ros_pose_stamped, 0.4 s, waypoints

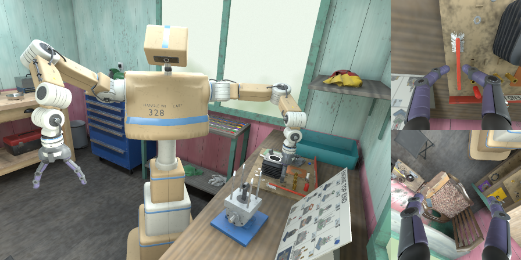R 372 -414 1041, 0 0 -100, 0 100 0, 126, tips 0 -74 146, 0 74 147. L 310 530 923, 0 0 -100, -78 63 0, 24, tips 0 21 146, 0 -20 147. Base. Camera 1118 -142 1519, -90 24 -36, 24 97 6
right_pose: {position: {x: 0.3722, y: -0.4139, z: 1.0413}, orientation: {x: 0.000, y: -1.000, z: 0.000, w: 0.001}}
right_gripper: {position: 0.1261}
right_thumb: {thumb_x: 0.0000, thumb_y: -0.0744, thumb_z: 0.1461}
right_index: {index_x: 0.0000, index_y: 0.0737, index_z: 0.1467}
left_pose: {position: {x: 0.3100, y: 0.5302, z: 0.9227}, orientation: {x: 0.429, y: -0.903, z: 0.001, w: 0.001}}
left_gripper: {position: 0.0242}
left_thumb: {thumb_x: 0.0000, thumb_y: 0.0208, thumb_z: 0.1461}
left_index: {index_x: 0.0000, index_y: -0.0200, index_z: 0.1467}
base: {forward: 0.0000, left: 0.0000, turn_left: 0.000}

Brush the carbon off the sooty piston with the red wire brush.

right_pose: {position: {x: 0.3722, y: -0.4137, z: 1.0414}, orientation: {x: 0.000, y: -1.000, z: 0.000, w: 0.001}}
right_index: {index_x: 0.0000, index_y: 0.0736, index_z: 0.1468}
left_pose: {position: {x: 0.3057, y: 0.5355, z: 0.8724}, orientation: {x: 0.433, y: -0.901, z: -0.001, w: -0.004}}
left_gripper: {position: 0.0244}
left_thumb: {thumb_x: 0.0000, thumb_y: 0.0207, thumb_z: 0.1463}
left_index: {index_x: 0.0000, index_y: -0.0203, index_z: 0.1468}
base: {forward: 0.0001, left: -0.0001, turn_left: -0.001}
